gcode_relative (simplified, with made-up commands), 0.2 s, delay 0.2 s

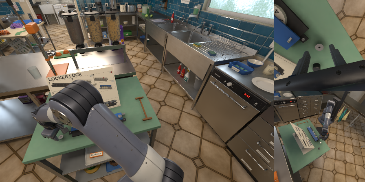R 505 378 62, 15 13 -98, -85 53 -6, 50. Base. Camera 17 119 693, 67 -31 -67, -42 -91 0

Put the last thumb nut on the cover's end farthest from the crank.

G91 G1 X4.6 Y3.7 Z-13.5 A-2.2 B2.3 C0.4 S49.9
